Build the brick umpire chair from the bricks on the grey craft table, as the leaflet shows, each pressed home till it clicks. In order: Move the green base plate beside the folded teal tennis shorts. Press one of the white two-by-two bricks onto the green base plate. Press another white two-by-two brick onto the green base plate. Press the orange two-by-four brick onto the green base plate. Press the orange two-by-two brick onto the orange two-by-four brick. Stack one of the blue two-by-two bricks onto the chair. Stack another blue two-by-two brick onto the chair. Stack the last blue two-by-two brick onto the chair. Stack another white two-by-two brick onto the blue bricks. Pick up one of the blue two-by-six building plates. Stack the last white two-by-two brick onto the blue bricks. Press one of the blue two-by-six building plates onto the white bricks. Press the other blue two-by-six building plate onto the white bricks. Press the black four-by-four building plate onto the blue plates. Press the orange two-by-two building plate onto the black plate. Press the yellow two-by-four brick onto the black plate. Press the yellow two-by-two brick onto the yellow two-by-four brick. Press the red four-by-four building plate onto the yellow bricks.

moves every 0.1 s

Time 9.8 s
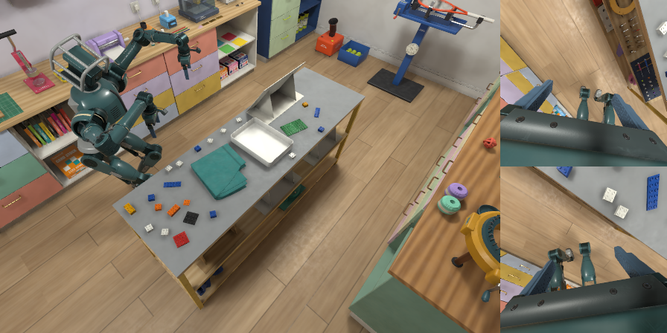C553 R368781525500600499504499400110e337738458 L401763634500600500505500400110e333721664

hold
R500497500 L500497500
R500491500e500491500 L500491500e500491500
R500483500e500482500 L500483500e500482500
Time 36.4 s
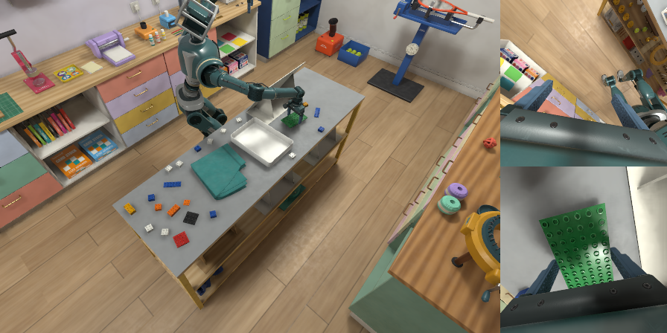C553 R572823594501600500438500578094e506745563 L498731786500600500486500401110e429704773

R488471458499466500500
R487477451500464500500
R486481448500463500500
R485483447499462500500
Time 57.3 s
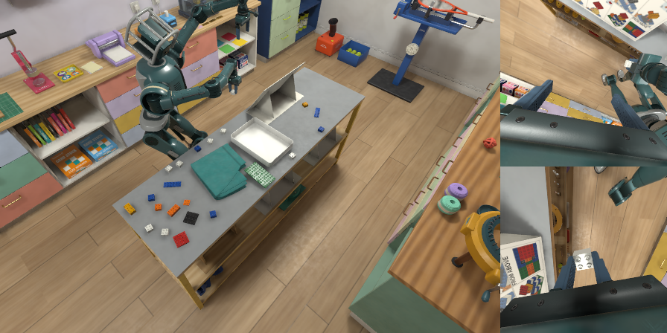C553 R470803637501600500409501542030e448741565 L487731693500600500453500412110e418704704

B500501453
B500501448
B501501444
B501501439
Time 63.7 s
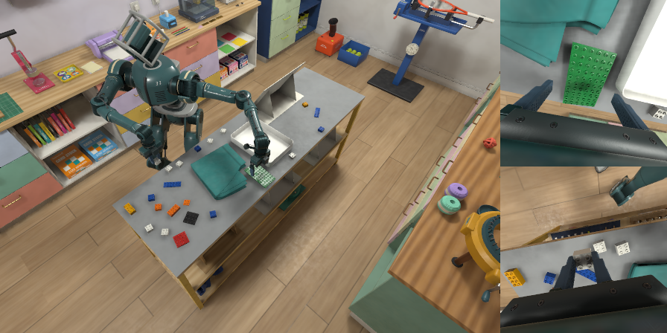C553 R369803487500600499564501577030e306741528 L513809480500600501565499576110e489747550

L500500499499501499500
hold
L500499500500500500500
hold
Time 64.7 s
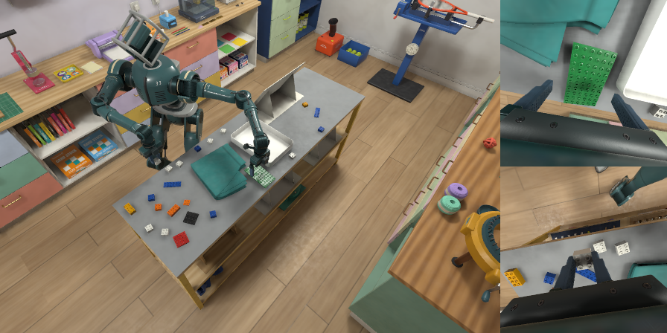C553 R369803487500600499564501577030e306741528 L513809480500600501566499575110e489747550

L500500500
hold
hold
L510510501500500506495
L519519501500500511500
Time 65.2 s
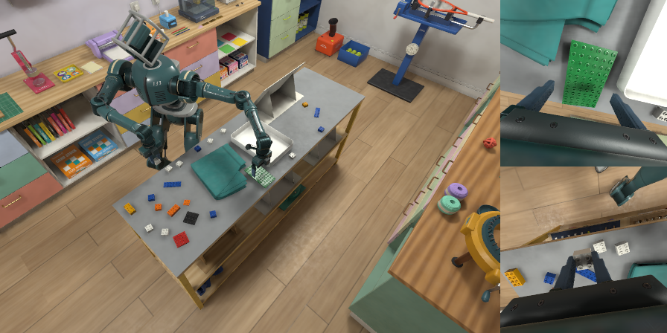C553 R369803487500600499564501577030e306741528 L516812480494600501566503575105e489746549

Re500500499 L513520501499500511500e491502480
L501517499499500508500e495507487
L497517500500500504500e496506491
L497515500e497504496
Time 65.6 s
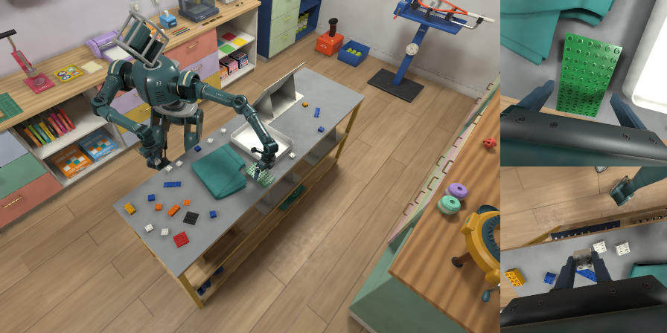C553 R369803487500600499564501577030e306741528 L517820480484599500565511575105e486748542

L497514500e498503499
L498512500500500500500e498503499
L499508500e498502499
L500505500e499501500
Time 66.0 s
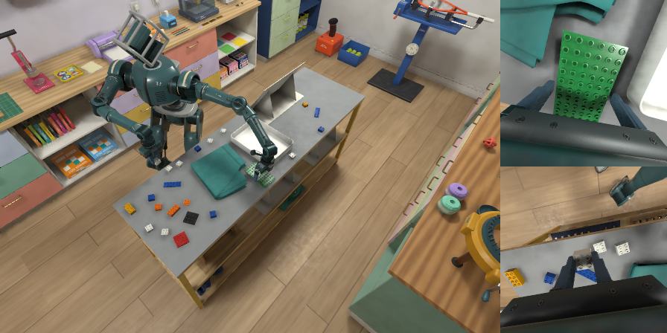C553 R369803487500600499564501577030e306741528 L516824480484599500565511575105e485749541

Le499500500
hold
hold
L499500500500500500481
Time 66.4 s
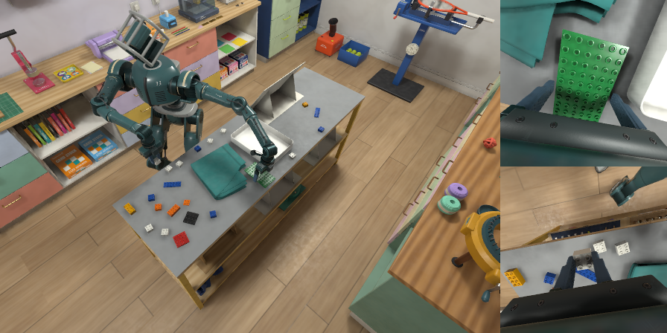C553 R369803487500600499564501577030e306741528 L516825480484599500565511575105e485749540

hold
hold
hold
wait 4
L501500501
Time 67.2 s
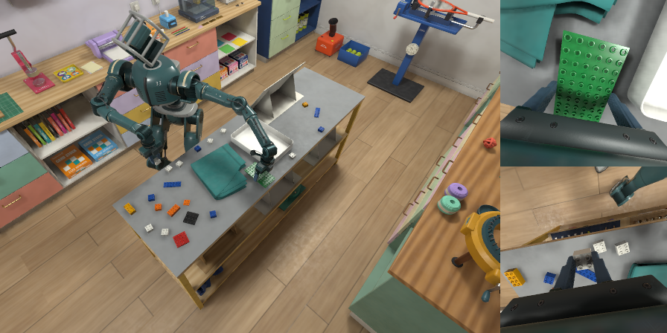C553 R369803487500600499564501577030e306741528 L516825480484599500565511575095e485749541

hold
hold
hold
R497490506500497500500 L501495500
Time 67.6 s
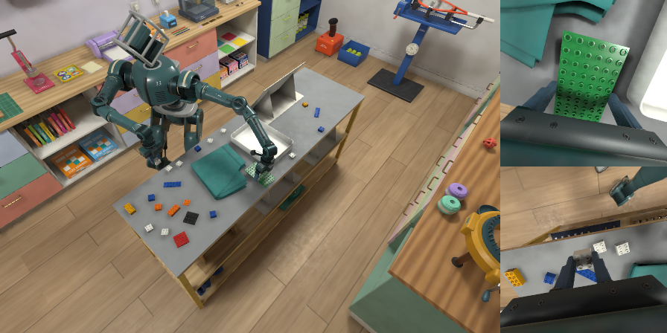C553 R368802487500600499564501577030e306741528 L516824480484599500565511575095e485749541

R494480514500493500500 L501490500
R489476525500490500500 L501485500500500496500
R485477533501488500500 L501481500500500491500
R482480537501488500500 L501476500500500489500
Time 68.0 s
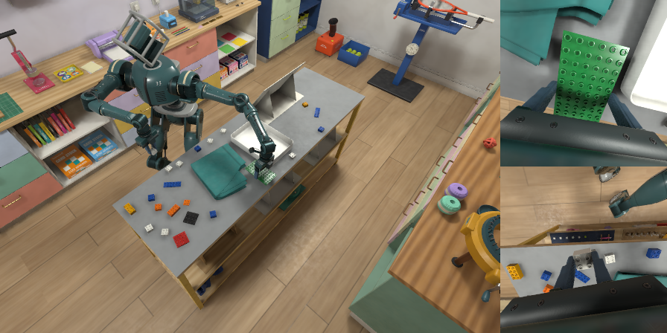C553 R363792499500600499551501586030e296735529 L517817480493600500566505575095e487748545

R483485536500489501500 L500475500500500491500
R487492529500491501500 L492476499500500499500
R491498521501493500500 L480478499500500505500
R495501511501496500500 L465482499501499501500
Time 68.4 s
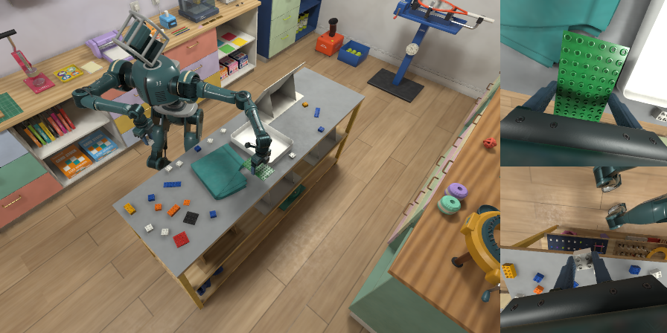C553 R358789510500600499540501592030e286731532 L511807480495600500565504575095e489747550

L453487498501499495500
R499500500 L446492498500500495500
L441495498
L439497498
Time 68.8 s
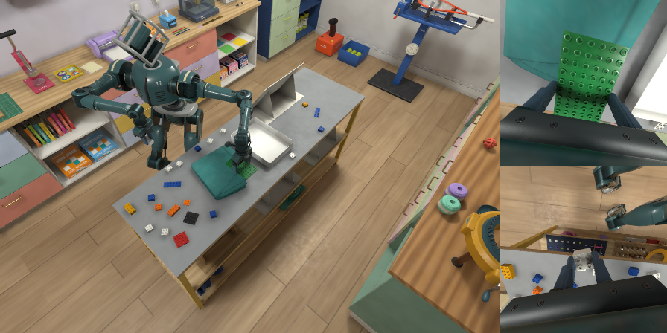C553 R357789510500600499539501592030e285731532 L486804478501600500565500576095e490748553

L439498498
L439499498
L439499498
L439499498501499500500e488489477
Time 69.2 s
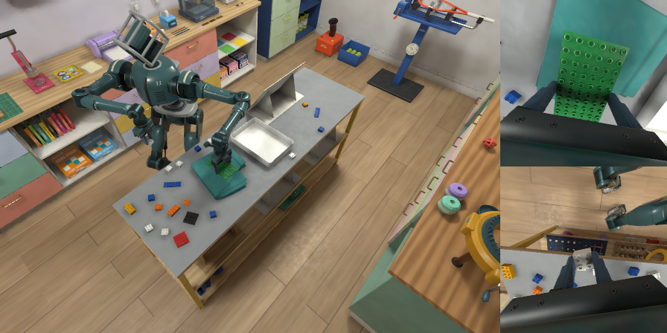C553 R357789510500600499539501592030e285731532 L463803476500600500565500576095e488746547

L439498498e486487473
L439497498e483487471
L440499498
L439499498
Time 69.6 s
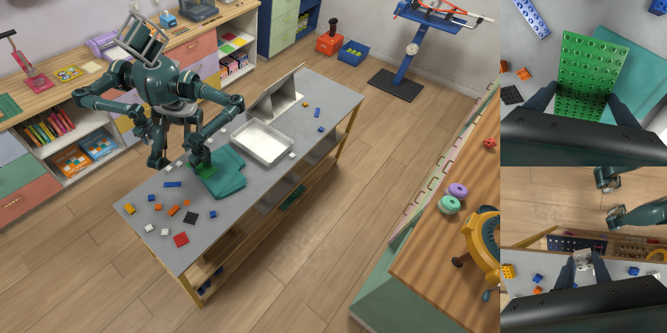C553 R357789510500600499539501592030e285731532 L435802474501600500565499576095e481741534

L440498498500500501500
L441497498
L441498498e464489468
L440498497e460489469
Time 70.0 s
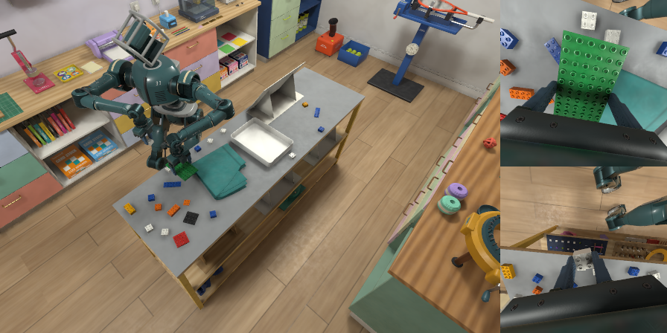C553 R357789510500600499539501592030e285731532 L409801473501600501565499576095e467736519

L440499497e457493471
L445501498e459497476
L452503498500499501500e462497481
L463508499
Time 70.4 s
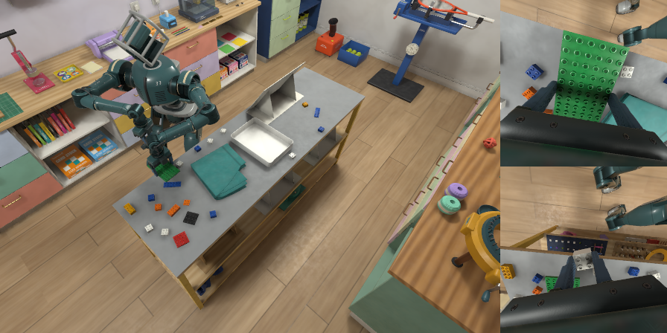C553 R357789510500600499539501592030e285731532 L384802471500600501564499577095e449734507

L475511499500500500500
L488507499
L497502500
hold
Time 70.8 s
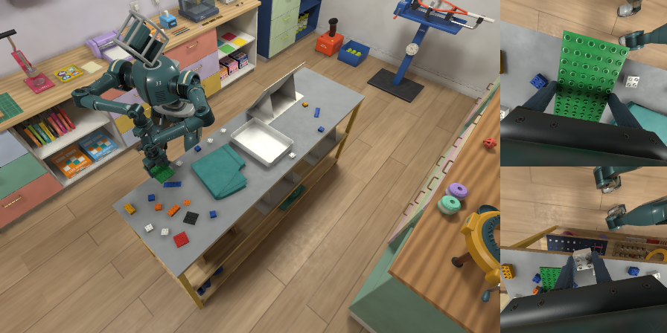C553 R357789510500600499539501592030e285731532 L377805471500600501564499577095e443735505

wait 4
R500500501
hold
hold
hold
B500500501
B500499506
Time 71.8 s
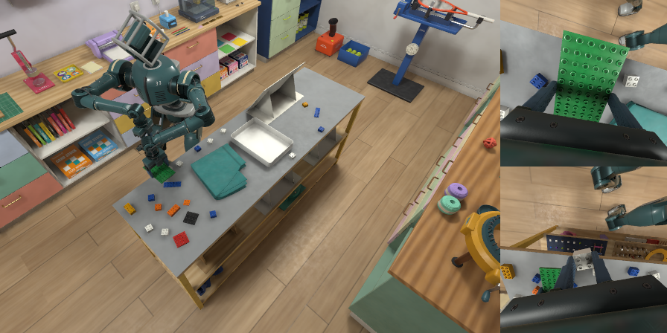C553 R357789511500600499539501592030e285731532 L378805471500600501564499577095e443735505

B501498513
B501497520
B501496527
R500500500 B502495534
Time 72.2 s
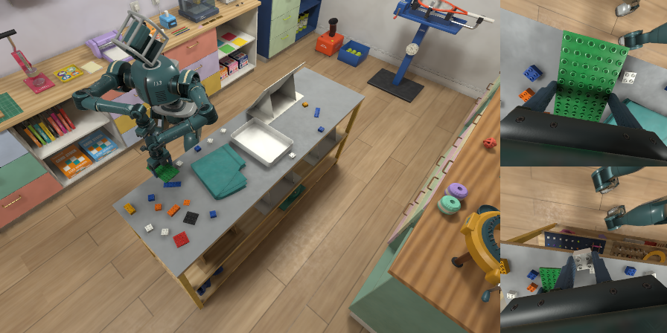C553 R361789510500600499534501594030e288731527 L384805472500600501559499580095e447735509

B502495540
B502494545
B503493551
B504492557
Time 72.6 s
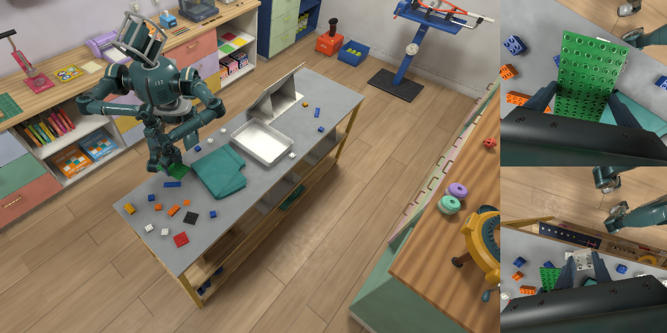C553 R371789510500600499520501598030e297731517 L399805475500600501548500588095e457735521

B504492562
B503491566
B503491569
B504490573
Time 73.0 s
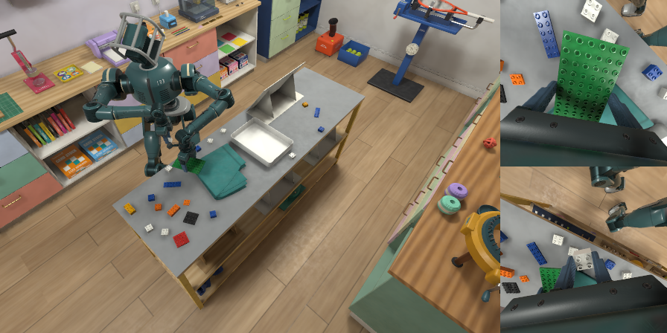C553 R386789513500600499500501600030e311731505 L420805484500600501529500596095e467735541

B505489577
B505489578
B505489580
B505489582
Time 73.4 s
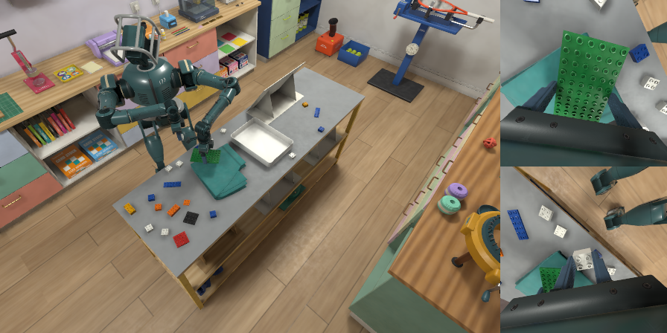C553 R402789520500600499476501597030e331731494 L442805500500600500505500600095e474735567

B505489582
B505489583
B504489582
B504490581
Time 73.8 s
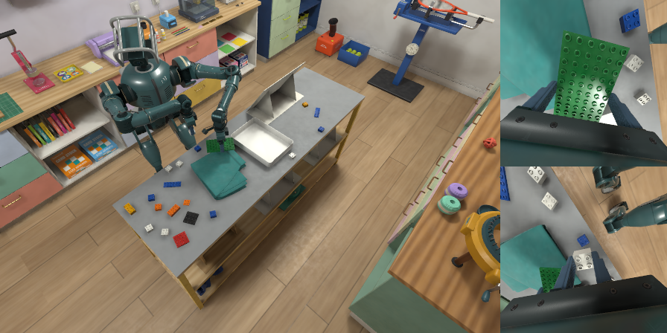C553 R415789529501600499455501589030e355731488 L458805519500600500483500598095e474735595

B505490579
B505490576
B504490574
B504490571
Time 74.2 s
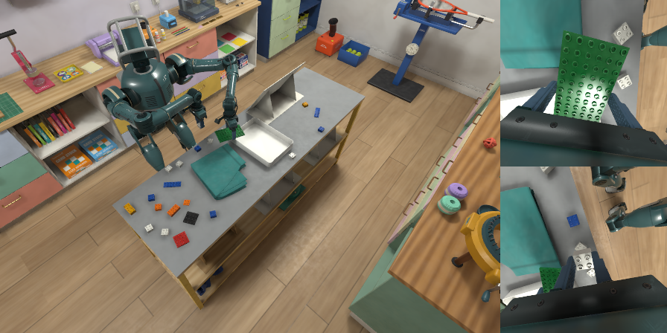C553 R426790543501600499435501576030e378731488 L471805543500600500459500591095e468735620

B504490568
B503491563
B503492558
B503493553
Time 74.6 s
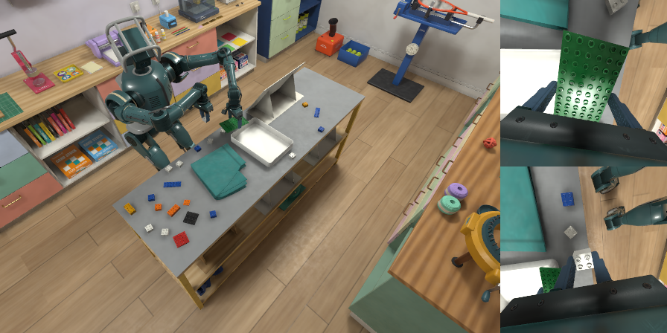C553 R433789557501600499419501559030e396731492 L476805568500600500440500580095e459735640

B503494548
B502495542
B502495535
B501496528
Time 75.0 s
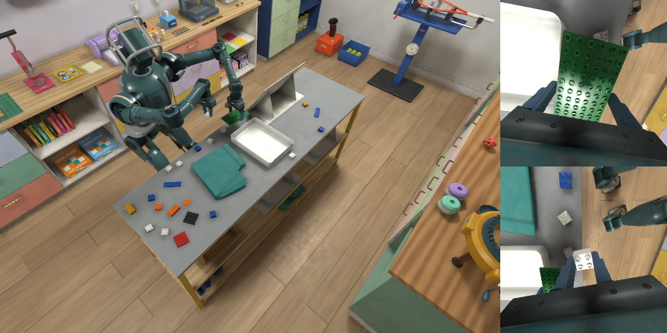C553 R436789567501600500412501548030e408731497 L477805583499600500430500571095e450735651

B501497522
B501498516
B501499509
hold
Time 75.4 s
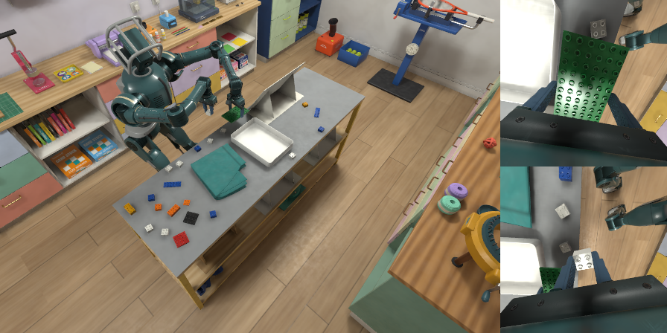C553 R437789570501600500410501544030e412731499 L477805589499600500426500568095e447735656

hold
L500508500
L499516501
L499517501
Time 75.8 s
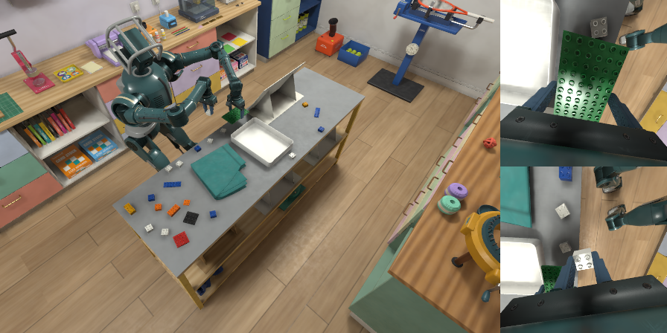C553 R437789570501600500410501543030e412731499 L477808589499600500426499568095e447737656

L499515501
L500508500
hold
L500500500
